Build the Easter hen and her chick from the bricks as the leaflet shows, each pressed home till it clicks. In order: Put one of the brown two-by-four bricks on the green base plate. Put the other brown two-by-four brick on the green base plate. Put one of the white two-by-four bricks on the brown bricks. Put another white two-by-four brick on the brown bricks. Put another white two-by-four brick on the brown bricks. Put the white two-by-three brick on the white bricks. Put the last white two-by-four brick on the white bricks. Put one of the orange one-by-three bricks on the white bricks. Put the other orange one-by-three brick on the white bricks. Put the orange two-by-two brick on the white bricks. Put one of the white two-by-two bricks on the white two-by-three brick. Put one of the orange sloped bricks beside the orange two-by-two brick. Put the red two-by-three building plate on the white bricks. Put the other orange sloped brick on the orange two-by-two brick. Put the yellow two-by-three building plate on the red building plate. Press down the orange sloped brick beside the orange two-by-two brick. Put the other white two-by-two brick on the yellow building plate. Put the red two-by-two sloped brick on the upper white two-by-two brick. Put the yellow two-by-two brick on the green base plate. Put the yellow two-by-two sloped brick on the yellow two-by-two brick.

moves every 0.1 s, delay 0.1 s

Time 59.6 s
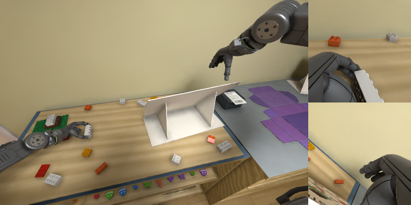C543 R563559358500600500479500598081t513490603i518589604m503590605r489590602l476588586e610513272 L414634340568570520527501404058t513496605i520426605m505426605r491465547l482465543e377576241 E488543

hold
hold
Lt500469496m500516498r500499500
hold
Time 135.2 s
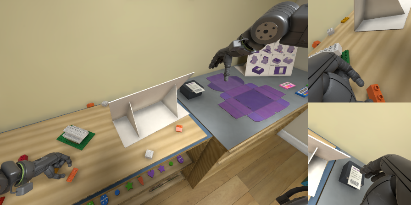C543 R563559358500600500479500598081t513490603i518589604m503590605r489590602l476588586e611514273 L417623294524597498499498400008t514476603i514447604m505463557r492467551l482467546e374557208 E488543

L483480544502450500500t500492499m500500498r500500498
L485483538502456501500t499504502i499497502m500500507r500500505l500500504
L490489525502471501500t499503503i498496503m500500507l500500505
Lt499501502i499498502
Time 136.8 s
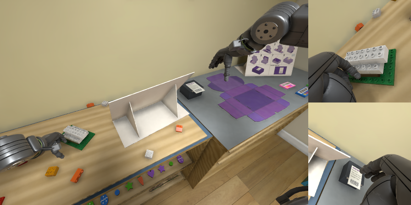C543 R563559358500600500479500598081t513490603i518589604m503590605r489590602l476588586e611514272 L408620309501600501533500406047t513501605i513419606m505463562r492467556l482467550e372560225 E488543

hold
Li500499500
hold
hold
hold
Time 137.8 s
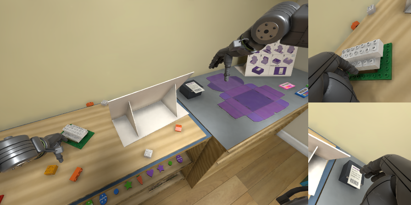C543 R564559357501600500479500598081t513490603i518589604m503590605r489590602l476588586e616514270 L409622309499600500531500405055t513506605i513415605m505463562r492467556l482467550e377560224 E488543

B467452512
B465451513
B467453512
B471459510
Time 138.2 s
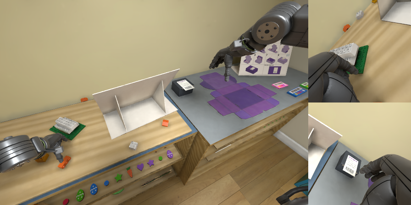C543 R563559358500600500479500598081t513490603i518589604m503590605r489590602l476588586e612514272 L407621309498600500531500405055t513506605i513415605m505463562r492467556l482467550e374560225 E488543

B478467508
B485479505
B493491502
hold
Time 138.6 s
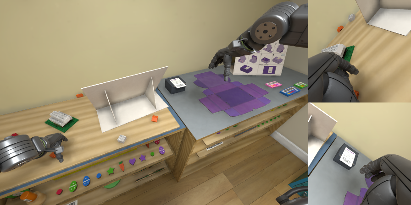C543 R563559358499600500479500598081t513490603i518589604m503590605r489590602l476588586e609513273 L407621309498600500531501405055t513506605i513415605m505463562r492467556l482467550e371560226 E488543

hold
hold
hold
hold
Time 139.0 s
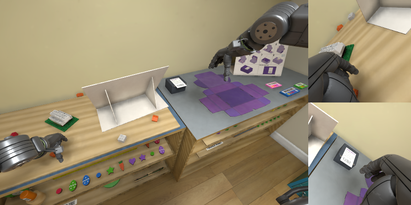C543 R563559358500600500479500598081t513490603i518589604m503590605r489590602l476588586e611514272 L408621309499600500531500405055t513506605i513415605m505463562r492467556l482467550e373560226 E488543

hold
hold
hold
L499497500499502503500
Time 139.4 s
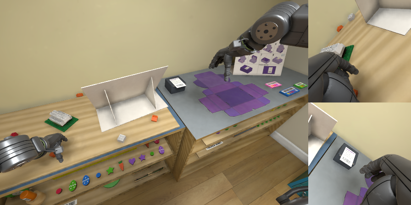C543 R563559358500600500479500598081t513490603i518589604m503590605r489590602l476588586e611514272 L408621309499600500531500405055t513506605i513415605m505463562r492467556l482467550e372560226 E488543

L498495500498505507500
L495495501497511514500
L491499502496516520500
L488504503496521527500
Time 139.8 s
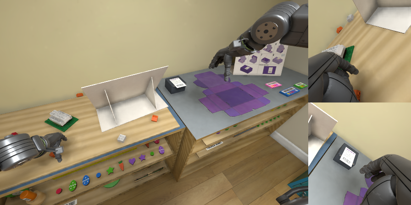C543 R563559358500600500479500598081t513490603i518589604m503590605r489590602l476588586e611514272 L406620309490599498524501403055t513506605i513415605m505463562r492467556l482467550e372560228 E488543

L486508503497524532500
L485512503499526535500
L485515502501526535500
L486516501502523532500
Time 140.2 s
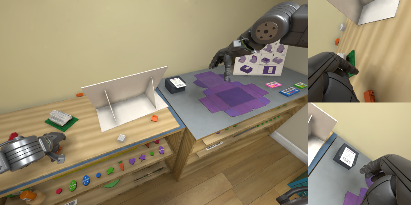C543 R563559358500600500479500598081t513490603i518589604m503590605r489590602l476588586e611514272 L401622311457590502498501400055t513506605i513415605m505463562r492467556l482467550e373562230 E488543

L488516501503520527500
L491515500503515520500
L494513499503511514500
L497509499
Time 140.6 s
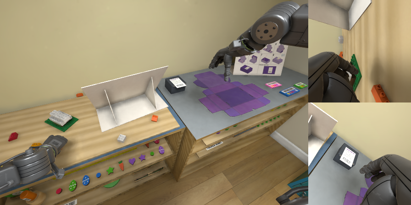C543 R563559358500600500479500598081t513490603i518589604m503590605r489590602l476588586e611514272 L396627312435574516477500403055t513506605i513415605m505463562r492467556l482467550e373564230 E488543

hold
hold
hold
hold
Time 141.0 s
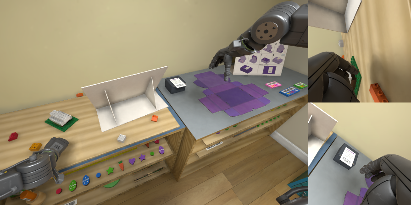C543 R563559358500600500479500598081t513490603i518589604m503590605r489590602l476588586e611514272 L395629312432571519473500404055t513506605i513415605m505463562r492467556l482467550e373565230 E488543

L497503500t500498500i500502500
L494507502t500492500i500508500
L490512503500501500500t500497501i500504501
L487515504t500493501i500506501m500500499r500499499l500500499
L485515504t500498499i500503499m500500501r500499500l500501500
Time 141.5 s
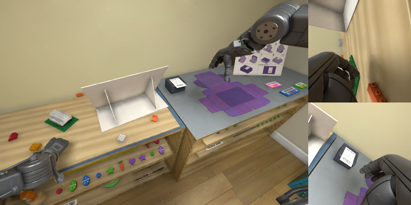C543 R563559358500600500479500598081t513490603i518589604m503590605r489590602l476588586e611514272 L393631313432571519473500404047t513502605i513420606m505463562r492467556l482467550e373566230 E488543

L486513503t500500499i500501499m500500501
L489511502t500501499i500501499
L492508501
Lt500494500i500507500m500500499r500500499l500499499
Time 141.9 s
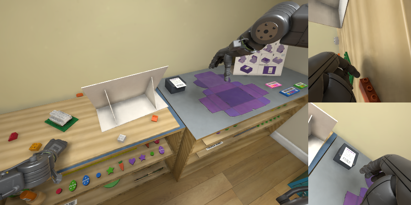C543 R563559358500600500479500598081t513490603i518589604m503590605r489590602l476588586e611514272 L389636314432571520472500404043t513499605i513424605m505463563r492466556l482468550e373566230 E488543

Lt500499500i500501500r500501500l500499500
Lt500498500i500502500
Li500497500
Li500498500
hold
Lt500499500i500503500
